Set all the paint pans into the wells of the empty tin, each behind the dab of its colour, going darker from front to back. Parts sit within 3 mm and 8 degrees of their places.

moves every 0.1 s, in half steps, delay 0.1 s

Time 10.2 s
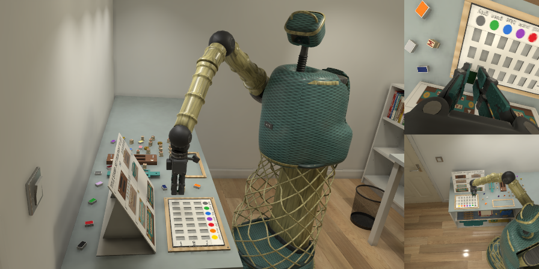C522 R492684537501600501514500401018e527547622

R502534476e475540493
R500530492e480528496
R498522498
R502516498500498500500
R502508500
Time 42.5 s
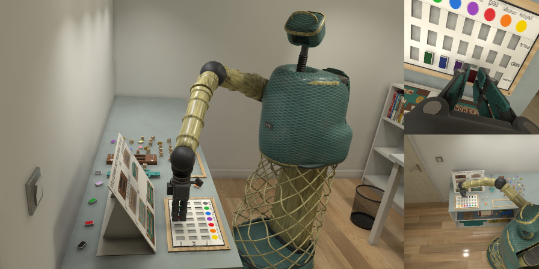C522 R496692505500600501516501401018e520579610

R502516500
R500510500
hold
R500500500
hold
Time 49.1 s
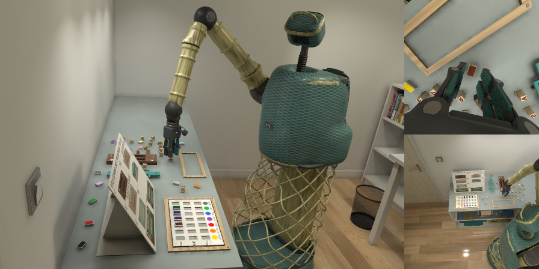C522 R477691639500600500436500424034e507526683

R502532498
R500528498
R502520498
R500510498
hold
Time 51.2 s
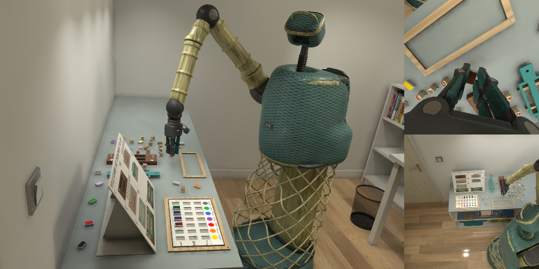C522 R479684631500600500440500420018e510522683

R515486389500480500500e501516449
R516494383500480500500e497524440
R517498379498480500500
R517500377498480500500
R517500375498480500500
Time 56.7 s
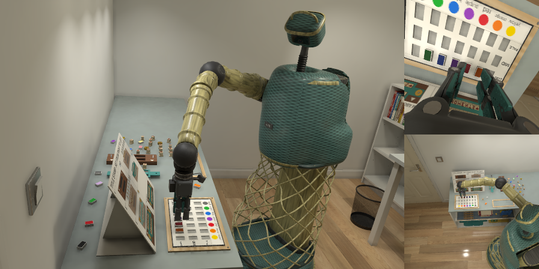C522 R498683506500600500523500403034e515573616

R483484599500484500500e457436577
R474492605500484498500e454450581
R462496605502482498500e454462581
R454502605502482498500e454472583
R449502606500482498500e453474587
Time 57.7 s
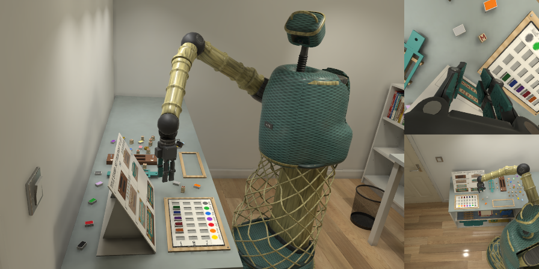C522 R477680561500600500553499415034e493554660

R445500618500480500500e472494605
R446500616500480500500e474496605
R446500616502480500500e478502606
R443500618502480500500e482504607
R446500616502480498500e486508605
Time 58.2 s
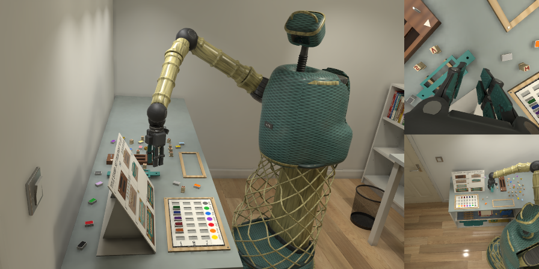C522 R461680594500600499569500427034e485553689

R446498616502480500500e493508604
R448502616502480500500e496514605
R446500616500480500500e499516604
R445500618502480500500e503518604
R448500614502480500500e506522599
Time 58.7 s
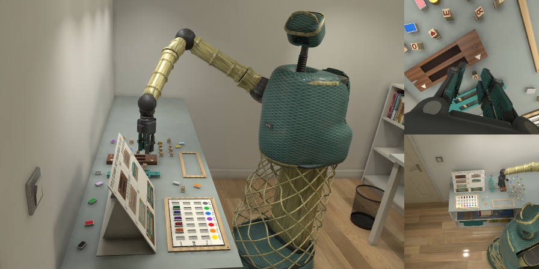C522 R445680626500600499582499442034e483556720

R446500614502480500500e510522596
R446498612500482500500e514522590
R449498608500482500500e515524582
R452500605502482500500e516528578
R453500599502482500500e517526570
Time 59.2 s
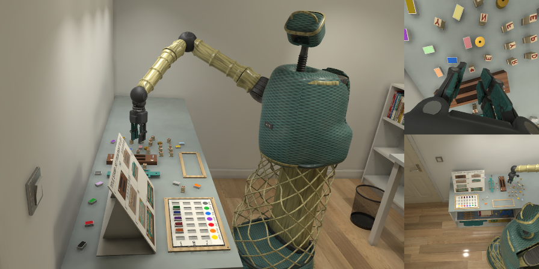C522 R431680657501600499591499458034e486563746

R454500595502484502500e517524562
R451500588502484502500e514524554
R446502579502484500500e509526540
R444504569500486500500e503524525
R444508561502488500500e499526516
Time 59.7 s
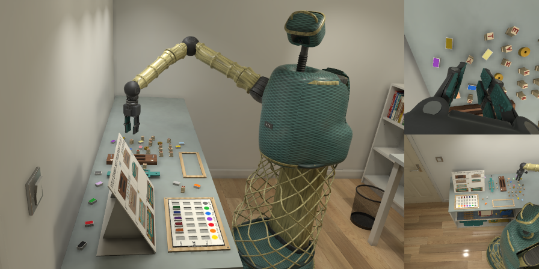C522 R416680682500600499596500474034e490571763

R449514555502488500500e496526509
R457520545500490502500
R467526534500492502500
R477526522
R488526510502498500500
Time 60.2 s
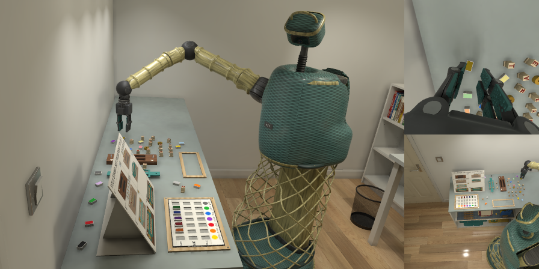C522 R403686697501600499599499484034e488578765

R497522504
R500514500
R502508498
R502504498
hold
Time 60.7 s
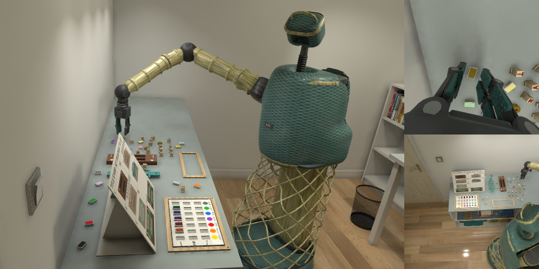C522 R402691698501600500599499485034e487580764

hold
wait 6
R502496498
hold
hold
hold
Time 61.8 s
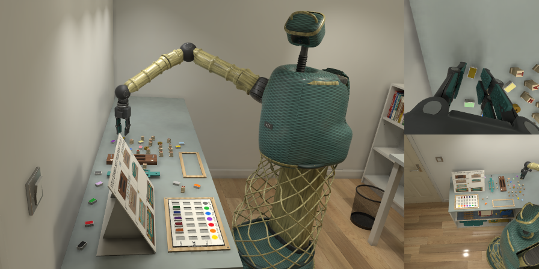C522 R402691698500600500599500485034e487580764

R503514496500498500493
R505526495
R505530495e494514497
R503528496e494516499
R502520498
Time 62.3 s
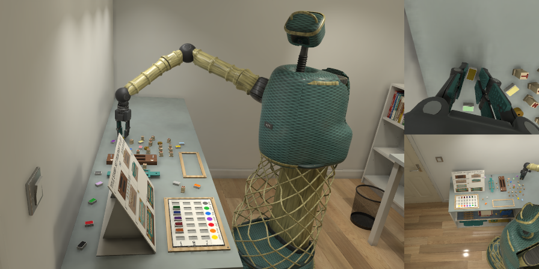C522 R402695697501600500599499486027e486581763

R500508498500500502500
hold
hold
hold
R500500498500500500473
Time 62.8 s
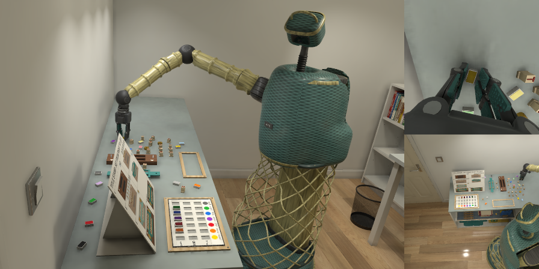C522 R402698697500600500599500486027e485583763

hold
hold
R502498500
hold
hold
hold
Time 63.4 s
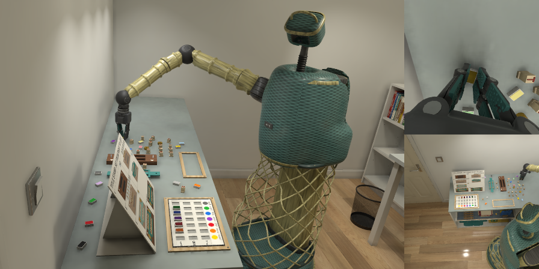C522 R402699697500600500599500486018e485583763

R500490498
R502482498
R504470499
R507458495
R515448486500504500500
R527446477500508498500
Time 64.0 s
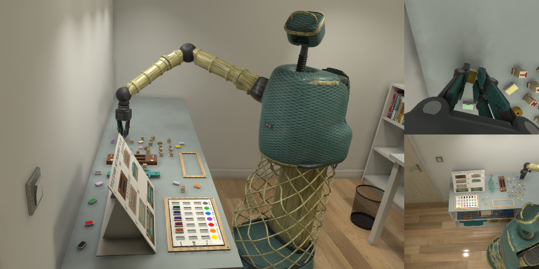C522 R403693697500600500599500486018e487580764

R544450461500512498500e513472507
R556460450502512500500e512472502
R566472441500514500500e509470494
R570482432500514498500e503470482
R564490420500514498500e494470466
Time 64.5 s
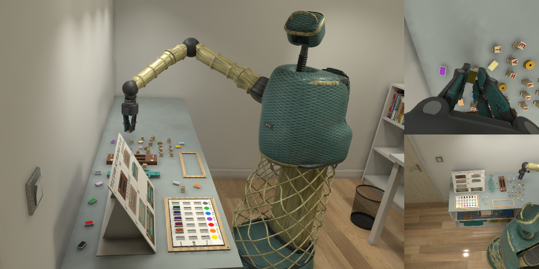C522 R416681686499600500597501475018e491571765

R555496411500516498500e485472448
R551500402500518500500e482472435
R548500395498518500500e481472427
R552498388498518500500e481472417
R554498384500518500500e482474411
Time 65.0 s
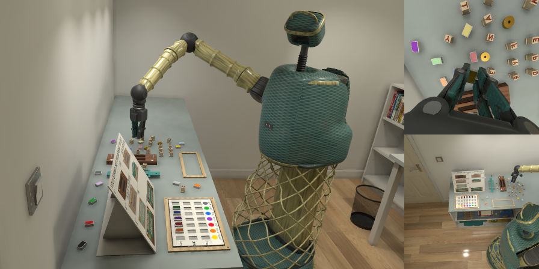C522 R431680661500600500592500460018e487563750

R555498382500518500500e484476403
R553498382498518500500e488476400
R553498380498520500500e491480397
R553498380498520500500e494484393
R555498380498520500500e498486392
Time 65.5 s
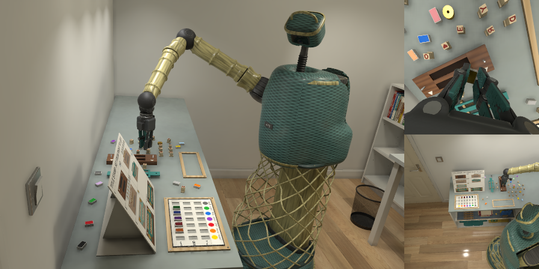C522 R446680629500600501583501444018e484556722

R555498380498518500500e502488392
R555500380500518500500e506492391
R553498380498520500500e512494390
R553498380498520500500e516496391
R555498380498520500500e520500394
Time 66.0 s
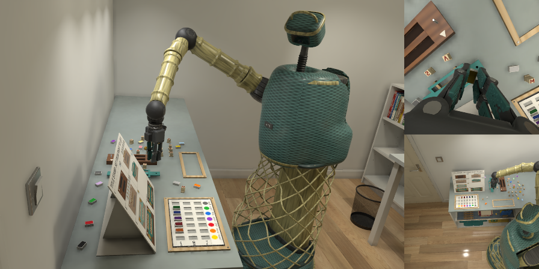C522 R462680596500600501571500429018e485553691

R555498380500520502500e524504393
R553498380500518502500e528508395
R553500380498518500500e532510396
R553500382498520500500e535514399
R552498384498520502500e539516401
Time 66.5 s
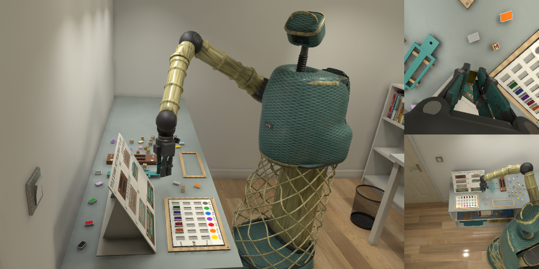C522 R477680563500600501557500418018e493554661

R552498388498518502500e540520406
R551498390498518500500e541524410
R546500395500518500500e543528414
R543500400500516502500e544530419
R543498402498516502500e545532423
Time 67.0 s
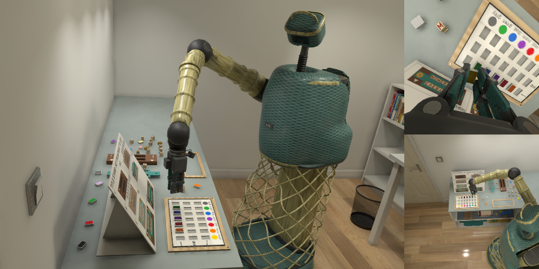C522 R491680533500600501541501409018e504561635

R536500407498514500500e542538429
R526502407500514500500e542548430
R513506409500514502500
R506512414498514502500
R501518419498514502500
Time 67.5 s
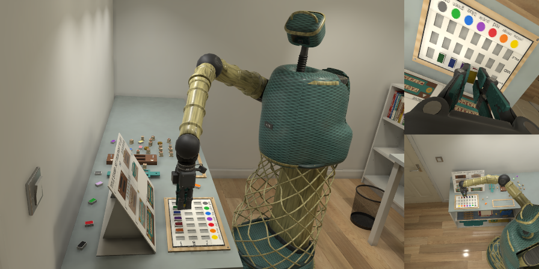C522 R500680506500600501527501404018e516574615

R497528428498512502500
R497538442498510502500
R497544461500508502500e518578469
R496540479e503566486
R495536493e497542495
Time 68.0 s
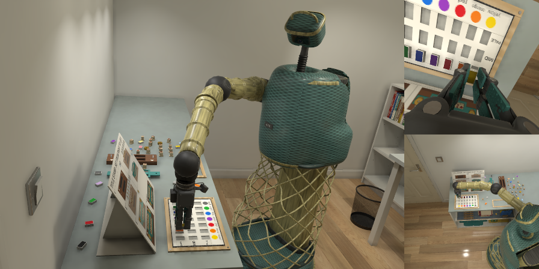C522 R501688488500600501517501401018e526595600

R496524499
R500516500
R498508500
R500506500500502500500
R500502502
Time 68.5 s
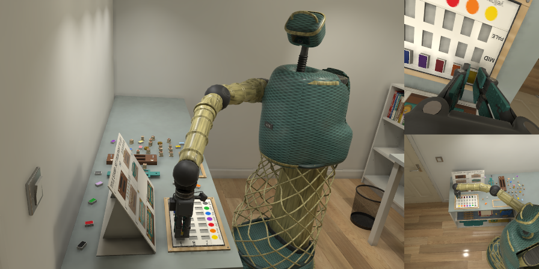C522 R500695487500600500517500401018e526602599

hold
hold
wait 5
R500500502
hold
R500500500
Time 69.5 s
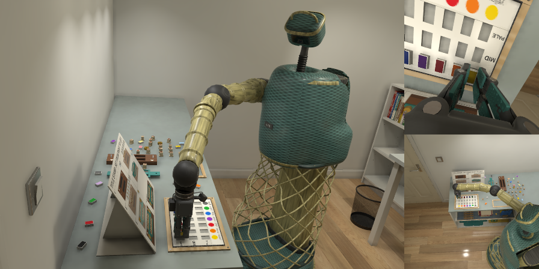C522 R500695487500600500516500401018e526602599

hold
R500500500
hold
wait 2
R498504500
R498508500
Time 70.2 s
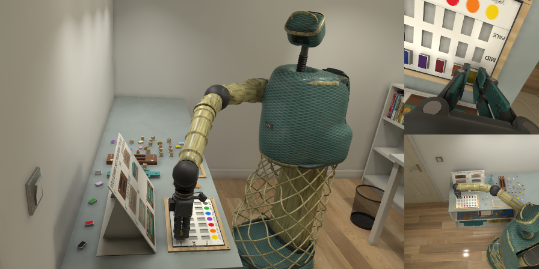C522 R500695487500600500516500401018e526602599

R500510500
R500510500
R500510500
R500510500
hold
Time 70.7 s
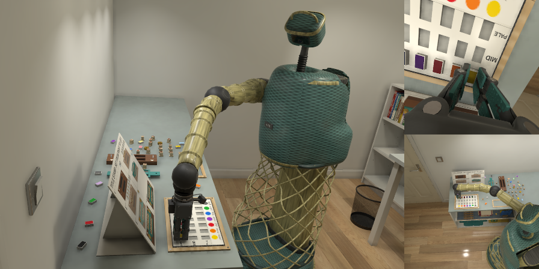C522 R500697487500600500516500401018e526604599

R500504500
hold
hold
R500504500500500500510
R500504500500500500505
hold
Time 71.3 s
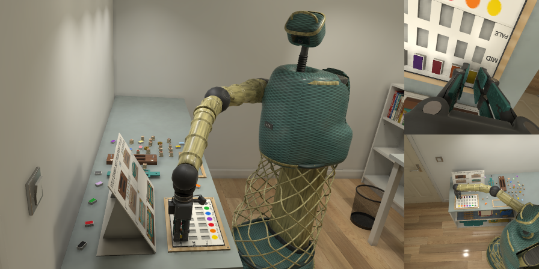C522 R500698487500600500516500401028e526604599

hold
hold
hold
R500490500
R500480500
R500464500
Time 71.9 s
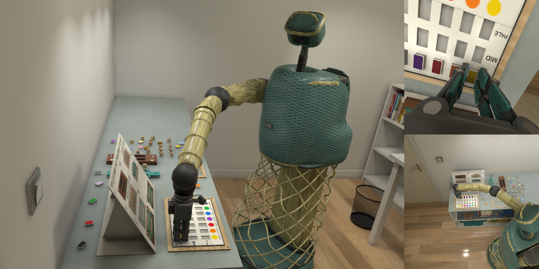C522 R500697487500600500516500401023e526604599

R502450500500500500511
R500430502500498502500
R500414502e497444514
R501398504e496438520
R501386506500498500500e499434516
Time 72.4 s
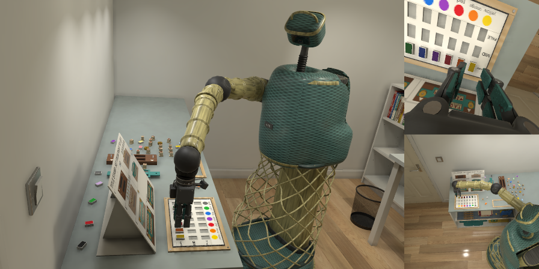C522 R500679487499600500517500401034e526593601

R500376510500498502500e502424521
R499372514502498502500e506426523
R498372520502498502500e505426525
R497380526e502428531
R494388533500498500500e499426538
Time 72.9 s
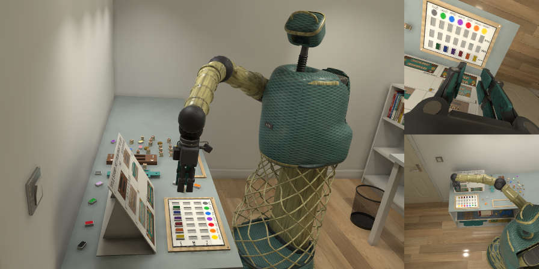C522 R499646491496600500518500402034e526572607

R493398546500498500500e491426547
R487420567502498502500e480422565
R480444584502498502500e471424580
R468470596e461434588
R456490602502498500500e456448591
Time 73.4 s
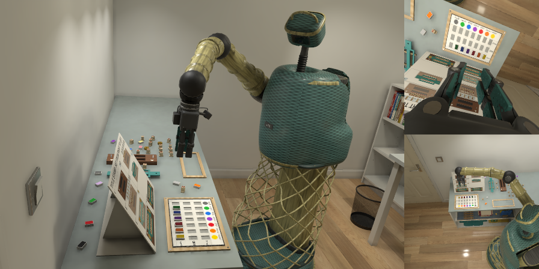C522 R495624509494600500520501402034e522550624

R448500602502498500500e456458591
R448502604502498500500e460464592
R447502606502498502500e462468593
R450500605e467472591
R450500603502498500500e471474590
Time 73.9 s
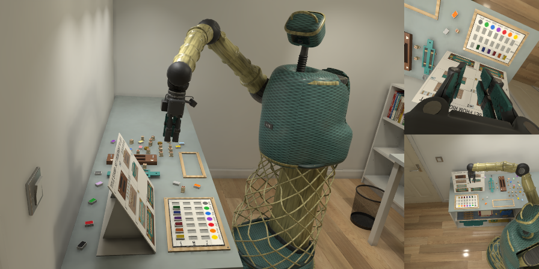C522 R480623540492600499522501402034e509536654

R449500600502498500500e474480587
R443500595502498502500e474486583
R436502590e476494575
R426506582502498502500e475504567
R415508574e473514558
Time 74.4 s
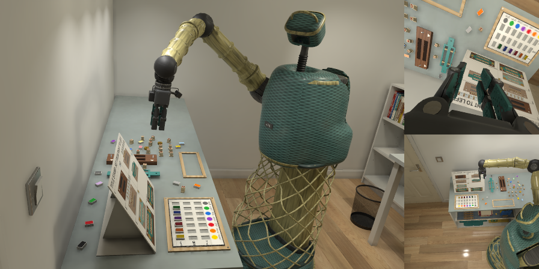C522 R465624563490600500523502403034e503533673

R403514569502498502500e470522549
R396520568e468528541
R393530561502498502500e466536530
R388538552e463546522
R388550544501498504500e464552509
